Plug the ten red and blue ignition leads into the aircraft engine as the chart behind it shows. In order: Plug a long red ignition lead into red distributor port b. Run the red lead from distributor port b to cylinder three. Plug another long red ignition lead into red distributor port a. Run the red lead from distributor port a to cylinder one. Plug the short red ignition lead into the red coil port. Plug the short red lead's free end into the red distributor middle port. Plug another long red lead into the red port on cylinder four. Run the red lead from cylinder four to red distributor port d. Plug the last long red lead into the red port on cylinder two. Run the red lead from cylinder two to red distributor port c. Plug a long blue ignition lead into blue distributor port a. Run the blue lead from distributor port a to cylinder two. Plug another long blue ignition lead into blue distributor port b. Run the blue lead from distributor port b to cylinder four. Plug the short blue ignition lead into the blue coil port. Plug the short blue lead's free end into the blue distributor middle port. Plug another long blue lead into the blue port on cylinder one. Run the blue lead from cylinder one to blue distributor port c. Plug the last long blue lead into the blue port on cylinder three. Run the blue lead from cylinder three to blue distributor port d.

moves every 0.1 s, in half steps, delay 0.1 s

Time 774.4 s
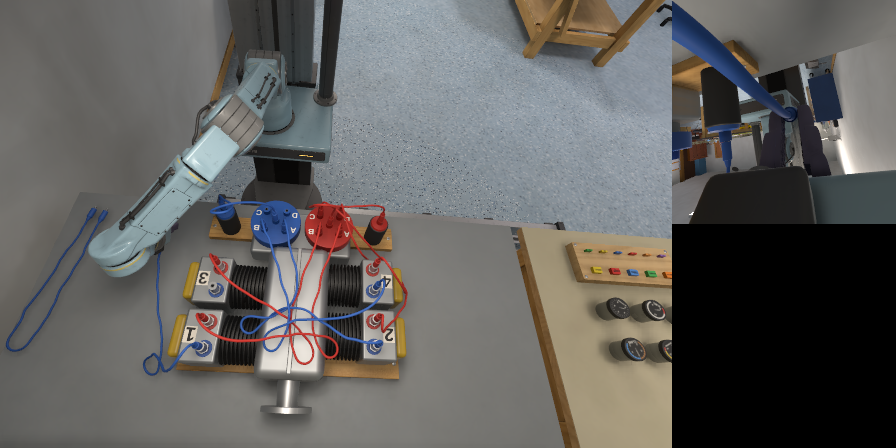C562 R413689348509576565402497517013e458624370

R518400517473504510500
R520398520472504509500
R522398519470504510500
R526402519470506510500e543418577
R535404520468506509500e546422585
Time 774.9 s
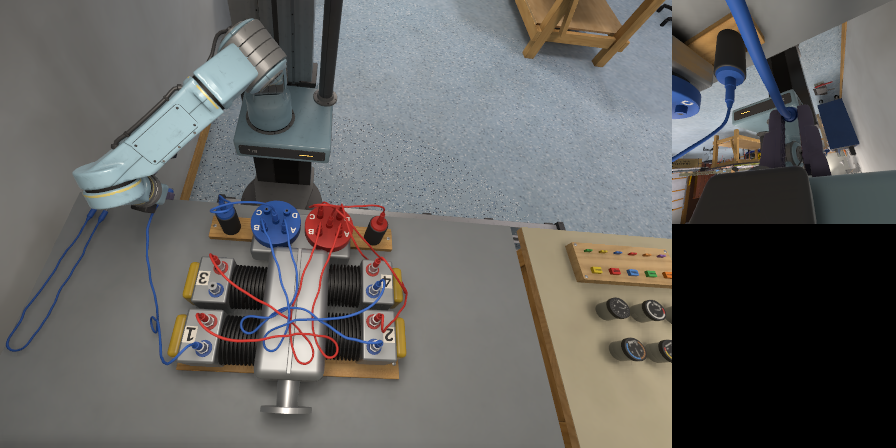C562 R419662353504591542403494523013e469597387

R537412521466506510500e544426593
R542422520467506512500
R549432520467506512500
R557446518467506512500e528440616
R559458517467506512500e505440625
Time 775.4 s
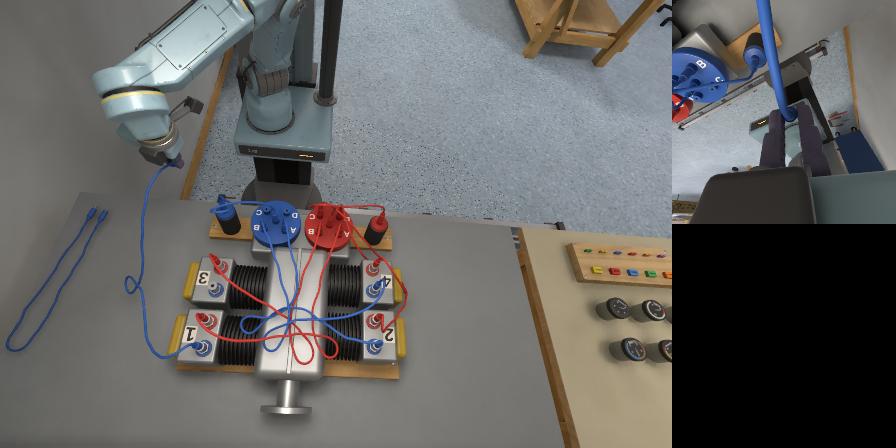C562 R430641358496599511405493531013e481578413

R556472516469504511500e481448622
R554484513472504509500e467458610
R553490511476504506500e451468597
R551496509478504507500e433474587
R550502511478504507500e412482574
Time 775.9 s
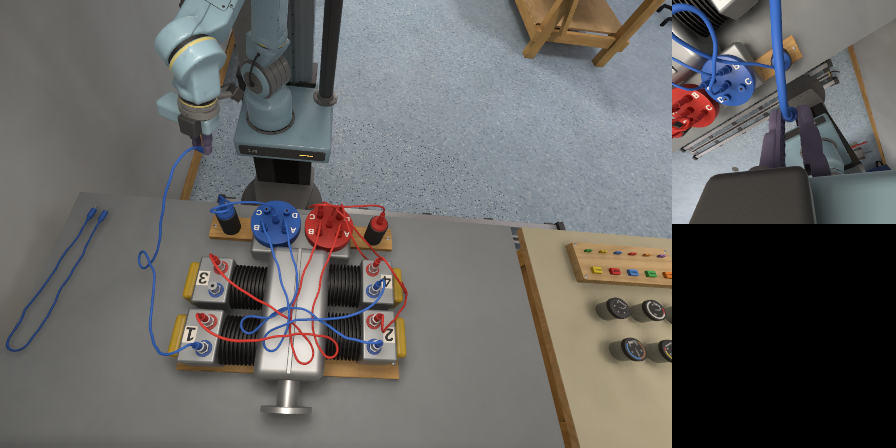C562 R445635362487598485407494536013e475565444

R550504508477504508500
R554508506475506509500
R560516504472506509500
R562524500471506507500
R561542494471506507500
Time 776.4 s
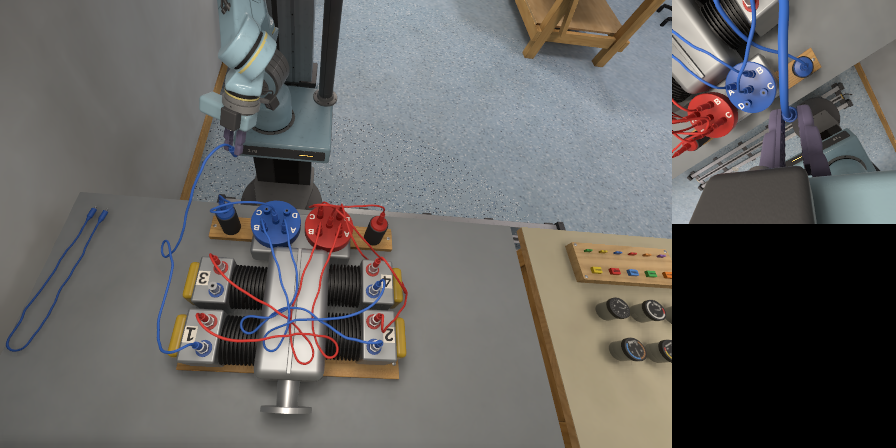C562 R460638364479591463409496541013e454563457

R553558487472506509500
R541574478477504508500
R526586471483502506500
R516590470488502503500
R511586473489504502500
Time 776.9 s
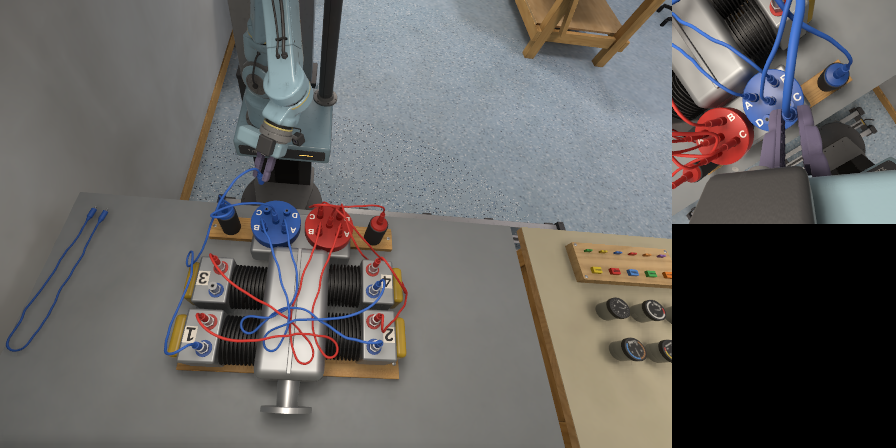C562 R472657359472579446410499544013e473564451

R506576484
R503566493497502502500
R498542497
hold
R496500501
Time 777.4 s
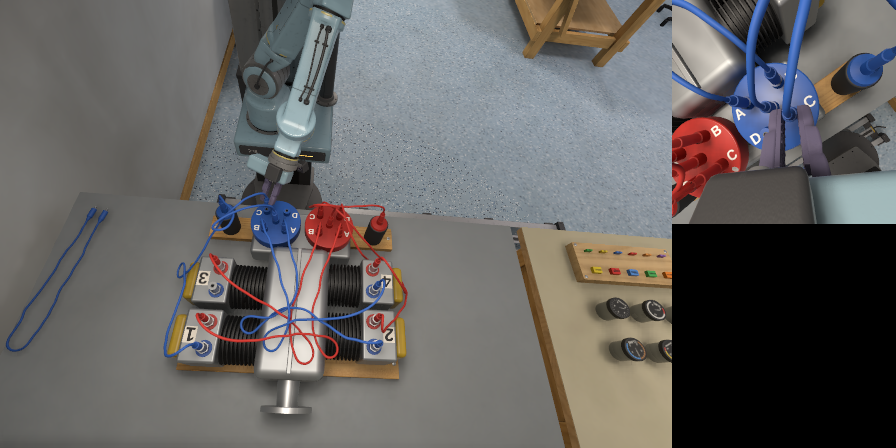C562 R474673356470577443411499546013e506576440

hold
hold
R497506502498500497500
R493512504497500495500
R498514504498500497500
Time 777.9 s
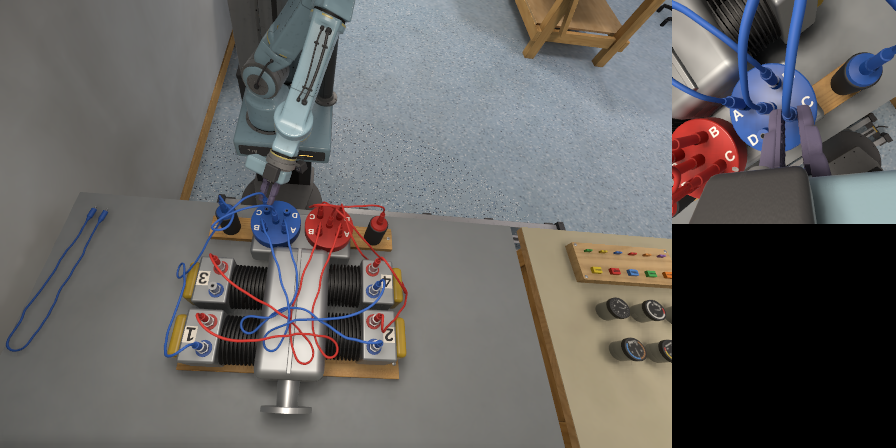C562 R472674357472577442411502546013e508577439

R498512501
R498512501
R500512500
R500512500
R500510500
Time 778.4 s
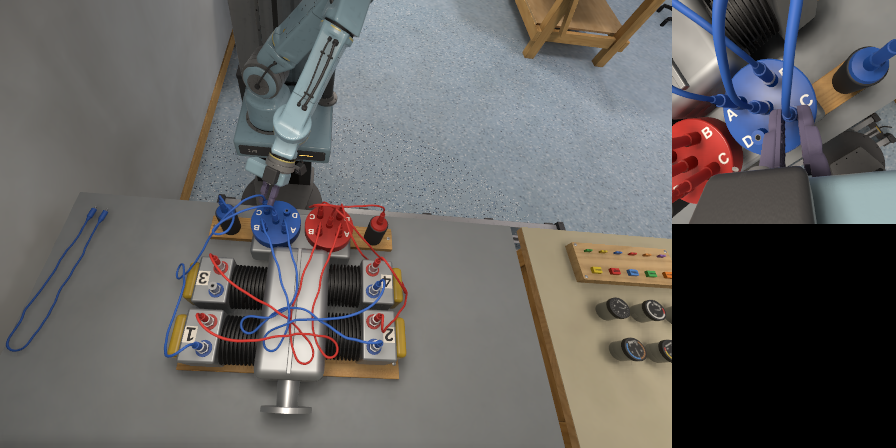C562 R472677357472577442411503546013e516582438

R502508499
R502508499500500500500
hold
hold
R499510498
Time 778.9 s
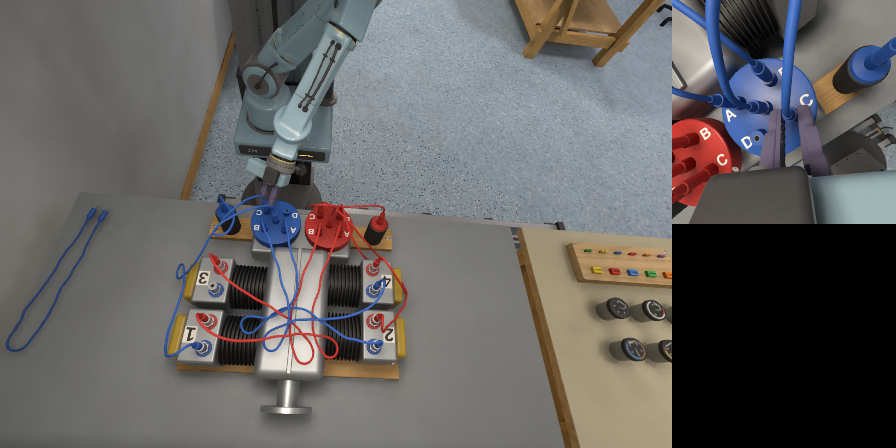C562 R472678357472576442411503546013e519584437

R500514500
R502518499
R502518499
R502514499
R502512499
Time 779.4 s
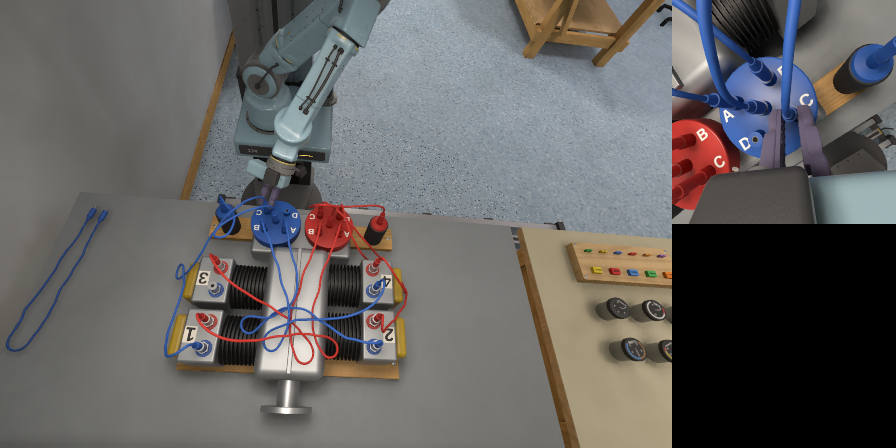C562 R472679357471576441411503546013e522586437

R502506499
R499500498
R499498498
hold
hold
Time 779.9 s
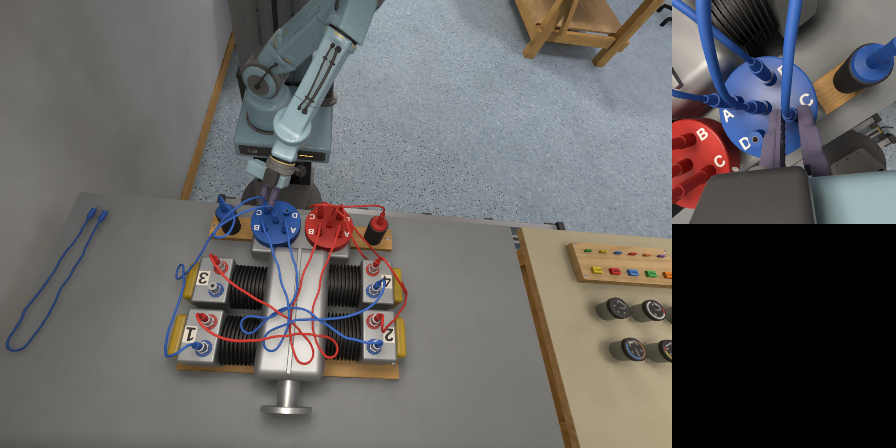C562 R472679357472577442411503546013e519585436

R502498499498500501510
R500498500498500501508
hold
R500500500
R502500499
R504500499
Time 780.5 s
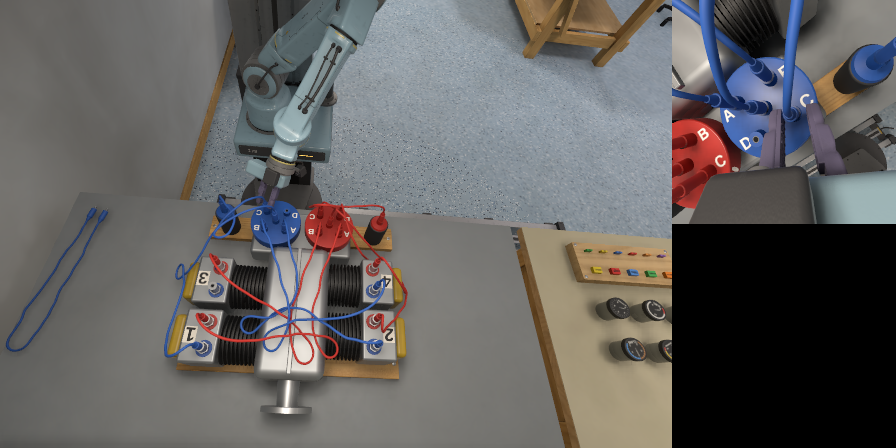C562 R472679357472576442411503546021e520585437

R508488505502500499500
R510464515
R510446522
R506444520e381430544
R502448513503500501500e368440531
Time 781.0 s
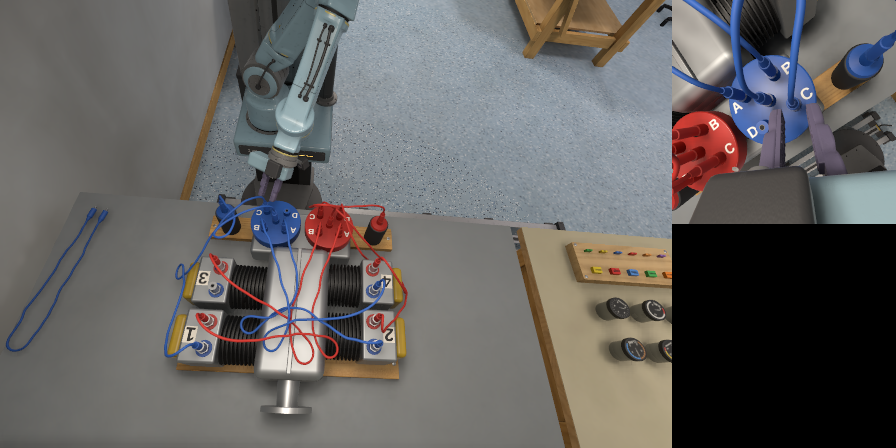C562 R474672360472577442411503546021e508575444

R495450508e380456525
R497448509503500498500e392468528
R487434506508498497500
R478420503512498497500
R465414501516498495500
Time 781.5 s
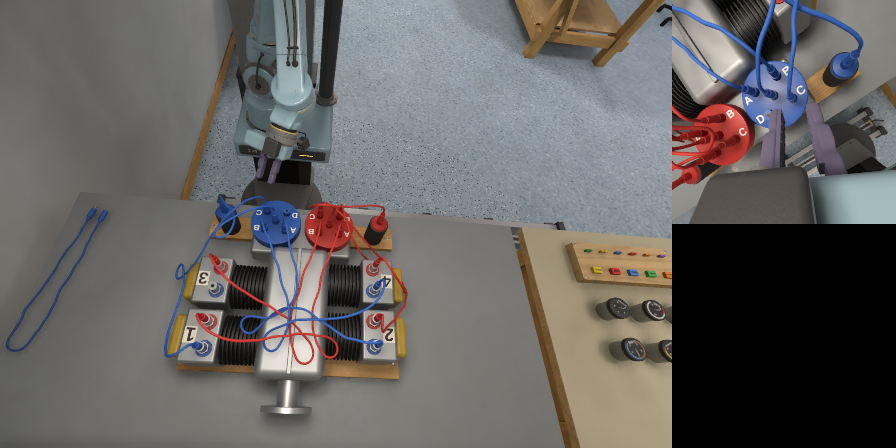C562 R473657362473579445411502546021e475564452

R458420501521496491500
R451434501525494491500
R439450502530494490500e463502505
R439466502530494490500
R448482501525494491500
